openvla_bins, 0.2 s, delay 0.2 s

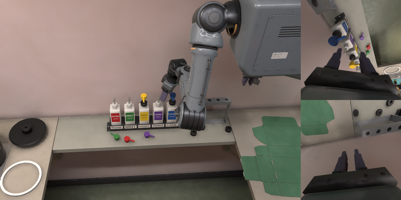R 504 -93 1576, -3 51 86, -100 4 -6, 24. L 79 -26 1531, -22 60 77, -53 59 -61, 55. Base. Camera 1336, 1 -71 -70

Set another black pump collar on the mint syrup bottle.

128 128 128 128 128 128 66 160 147 138 127 148 147 150 128 128 128
